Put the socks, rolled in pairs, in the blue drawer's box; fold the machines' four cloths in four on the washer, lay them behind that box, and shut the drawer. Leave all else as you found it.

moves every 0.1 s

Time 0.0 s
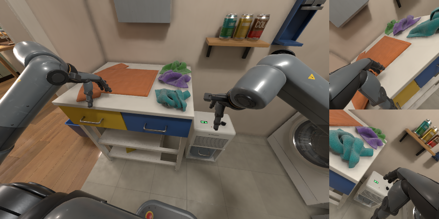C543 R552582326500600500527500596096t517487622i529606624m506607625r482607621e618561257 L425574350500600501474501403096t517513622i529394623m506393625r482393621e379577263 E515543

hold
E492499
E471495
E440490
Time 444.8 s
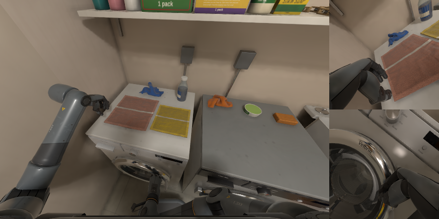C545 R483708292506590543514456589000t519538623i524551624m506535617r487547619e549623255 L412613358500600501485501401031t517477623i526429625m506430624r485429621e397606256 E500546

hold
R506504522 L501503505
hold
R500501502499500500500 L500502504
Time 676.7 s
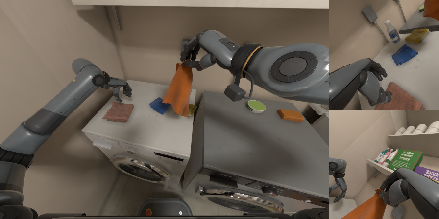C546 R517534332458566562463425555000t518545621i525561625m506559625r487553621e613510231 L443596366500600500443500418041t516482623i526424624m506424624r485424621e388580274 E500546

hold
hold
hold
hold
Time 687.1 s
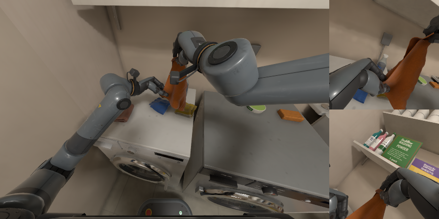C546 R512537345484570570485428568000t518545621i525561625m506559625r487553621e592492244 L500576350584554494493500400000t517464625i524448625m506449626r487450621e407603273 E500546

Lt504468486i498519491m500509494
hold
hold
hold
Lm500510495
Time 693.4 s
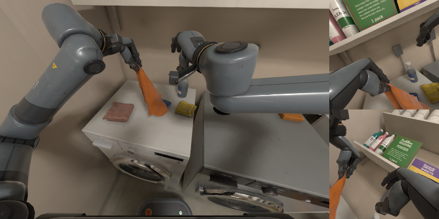C546 R512537345484570570485428568047t517515623i526578624m506579624r485579621e608517263 L471547357532591527485533407000t516463625i524448625m506449625r487453621e392571285 E500546

L488500518
L488499517
L489499517
L489500517
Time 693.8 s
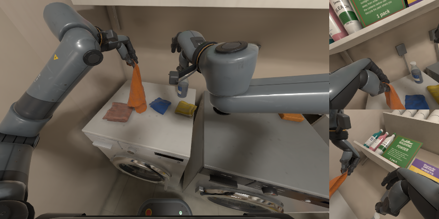C546 R512537345484570570485428568047t517515623i526578624m506579624r485579621e608517262 L466547364532591527485533407000t516463625i524448625m506449625r487453621e393571285 E500546

L490500516
L493500510
hold
hold
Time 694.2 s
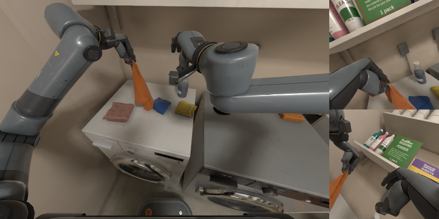C546 R512537345484570570485428568047t517515623i526578624m506579624r485579621e608517262 L464547368532591527485533407000t516463625i524448625m506449625r487453621e393570285 E500546

hold
hold
hold
hold
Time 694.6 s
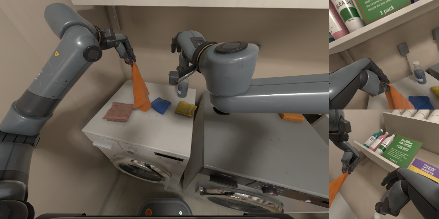C546 R512537345484570570485428568047t517515623i526578624m506579624r485579621e608517262 L464547368532591528485533407000t516463625i524448625m506449625r487453621e393570285 E500546

hold
hold
hold
hold
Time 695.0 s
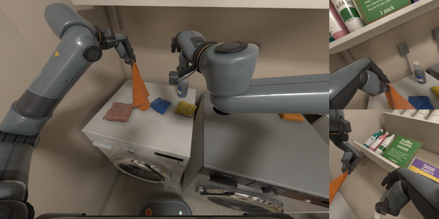C546 R512537345484570570485428568047t517515623i526578624m506579624r485579621e608517262 L464547368532591528485533407000t516463625i524448625m506449625r487453621e393570285 E500546

hold
hold
hold
hold
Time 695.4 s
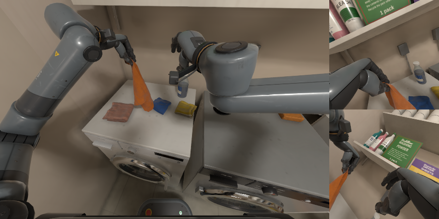C546 R512537345484570570485428568047t517515623i526578624m506579624r485579621e608517262 L464547368532591528485533407000t516463625i524448625m506449625r487453621e393570285 E500546

hold
hold
hold
hold
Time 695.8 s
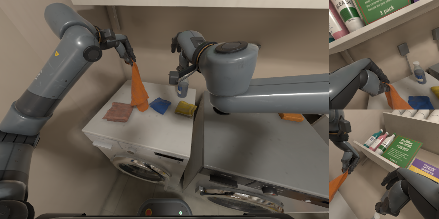C546 R512537345484570570485428568047t517515623i526578624m506579624r485579621e608517262 L464547368532591528485533407000t516463625i524448625m506449625r487453621e393570285 E500546

hold
hold
hold
hold
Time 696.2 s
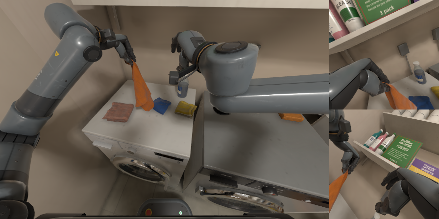C546 R512537345484570570485428568047t517515623i526578624m506579624r485579621e608517262 L464547368532591528485533407000t516463625i524448625m506449625r487453621e393570285 E500546

hold
hold
hold
hold
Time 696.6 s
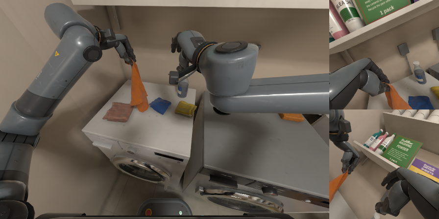C546 R512537345484570570485428568047t517515623i526578624m506579624r485579621e608517262 L464547368532591528485533407000t516463625i524448625m506449625r487453621e393570285 E500546

hold
hold
hold
hold
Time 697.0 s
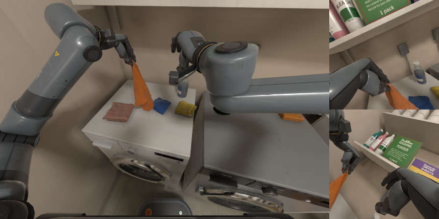C546 R512537345484570570485428568047t517515623i526578624m506579624r485579621e608517262 L464547368532591528485533407000t516463625i524448625m506449625r487453621e393570285 E500546

hold
hold
hold
hold
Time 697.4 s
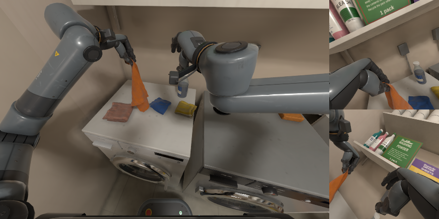C546 R512537345484570570485428568047t517515623i526578624m506579624r485579621e608517262 L464547368532591528485533407000t516463625i524448625m506449625r487453621e393570285 E500546

hold
hold
hold
hold
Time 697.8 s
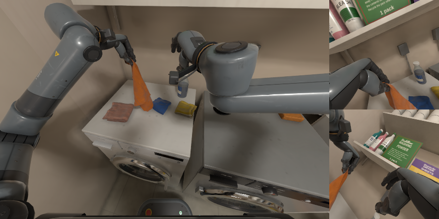C546 R512537345484570570485428568047t517515623i526578624m506579624r485579621e608517262 L464547368532591528485533407000t516463625i524448625m506449625r487453621e393570285 E500546

hold
hold
hold
hold
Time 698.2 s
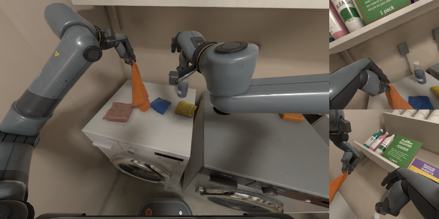C546 R512537345484570570485428568047t517515623i526578624m506579624r485579621e608517262 L464547368532591528485533407000t516463625i524448625m506449625r487453621e393570285 E500546

hold
hold
hold
hold
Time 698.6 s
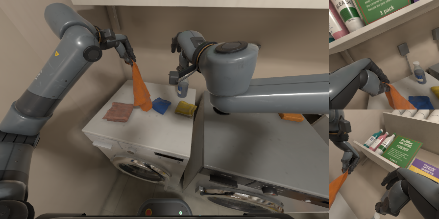C546 R512537345484570570485428568047t517515623i526578624m506579624r485579621e608517262 L464547368532591528485533407000t516463625i524448625m506449625r487453621e393570285 E500546

hold
hold
hold
hold
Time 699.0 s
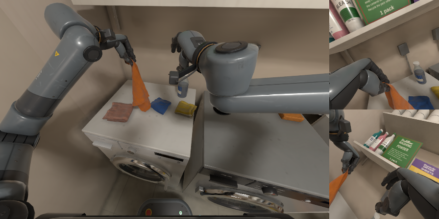C546 R512537345484570570485428568047t517515623i526578624m506579624r485579621e608517262 L464547368532591528485533407000t516463625i524448625m506449625r487453621e393570285 E500546

hold
hold
hold
hold
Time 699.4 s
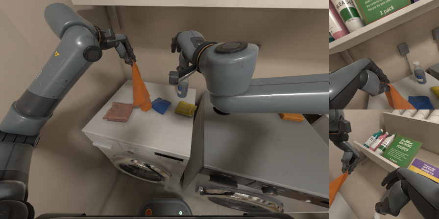C546 R512537345484570570485428568047t517515623i526578624m506579624r485579621e608517262 L464547368532591528485533407000t516463625i524448625m506449625r487453621e393570285 E500546

hold
hold
hold
hold
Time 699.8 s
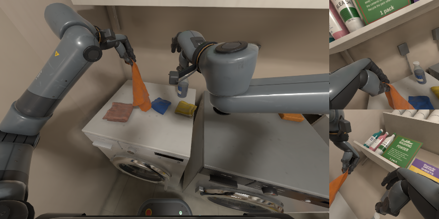C546 R512537345484570570485428568047t517515623i526578624m506579624r485579621e608517262 L464547368532591528485533407000t516463625i524448625m506449625r487453621e393570285 E500546

hold
hold
hold
hold
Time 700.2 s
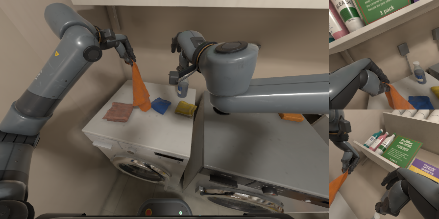C546 R512537345484570570485428568047t517515623i526578624m506579624r485579621e608517262 L464547368532591528485533407000t516463625i524448625m506449625r487453621e393570285 E500546

hold
hold
hold
hold
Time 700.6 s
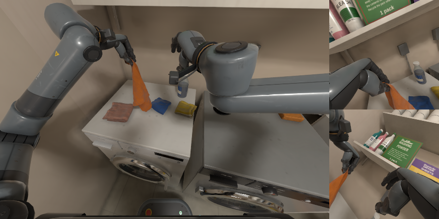C546 R512537345484570570485428568047t517515623i526578624m506579624r485579621e608517262 L464547368532591528485533407000t516463625i524448625m506449625r487453621e393570285 E500546

hold
hold
hold
hold
hold
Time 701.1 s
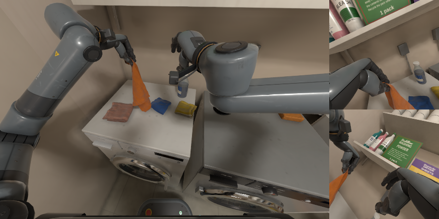C546 R512537345484570570485428568047t517515623i526578624m506579624r485579621e608517262 L464547368532591528485533407000t516463625i524448625m506449625r487453621e393570285 E500546

hold
hold
hold
hold
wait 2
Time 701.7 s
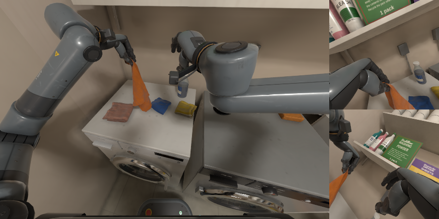C546 R512537345484570570485428568047t517515623i526578624m506579624r485579621e608517262 L464547368532591528485533407000t516463625i524448625m506449625r487453621e393570285 E500546

hold
hold
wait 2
R501500500
R503499501500500499500
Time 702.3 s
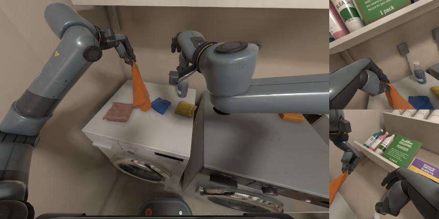C546 R512537345484570570485428568047t517515623i526578624m506579624r485579621e608517262 L464547368532591528485533407000t516463625i524448625m506449625r487453621e393570285 E500546

R507498503
R511497506500501500500
R516496508500502500500e505497489
R520495509499502500500e506496485
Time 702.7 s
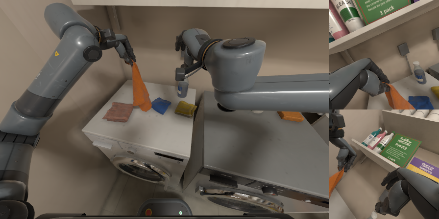C546 R517536348486570570486429568047t517515623i526578624m506579624r485579621e610517259 L464547368532591528485533407000t516463625i524448625m506449625r487453621e393570285 E500546

R524493509499502500500e508498483
R529492510499502501500e509501481
R532490511500502503500e511503479
R535489511499502504500e511506479
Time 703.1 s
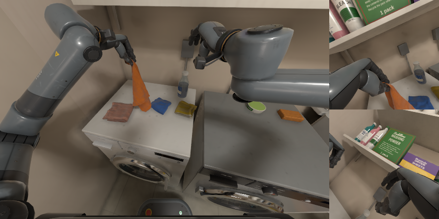C546 R529533352487570570489429570047t517515623i526578624m506579624r485579621e614517251 L464547368532591528485533407000t516463625i524448625m506449625r487453621e393570285 E500546

R537488510499501506500e512509478
R537488508499500508500e513513478
R537488506499499510500e513518480
R535489506500498511500
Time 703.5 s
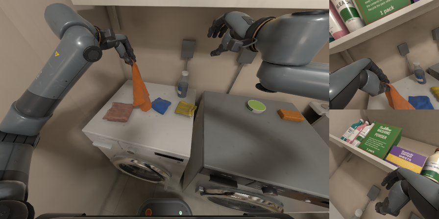C546 R545527356478570568497430571047t517515623i526578624m506579624r485579621e620523242 L464547368532591528485534407000t516463625i524448625m506449625r487453621e393570285 E500546

R531490505500496513500
R527492504500494515500e512530491
R521494503501492517500e512535495
R513495504502489518500e510538502
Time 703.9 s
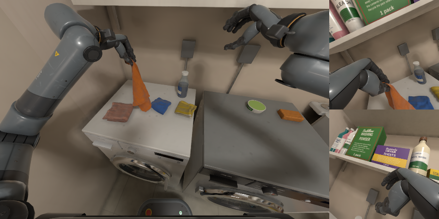C546 R556524357458562566507430571047t517515623i526579624m506579624r485579621e625535237 L464547368532591528485534407000t516463625i524448625m506449625r487453621e393570285 E500546

R508502506502489518500e507538507
R501508509501489517500e505540513
R495518512500489514500
R488528514499490511500
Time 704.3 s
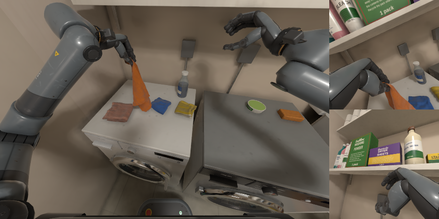C546 R556527361433547557512431571047t517515623i526579624m506579624r485579621e627551243 L464547368532591528485534407000t516463625i524448625m506449625r487453621e393570285 E500546

R481538516497492508500
R474545515495493505500
R468549513495494503500
R462550509495493501500e488529523
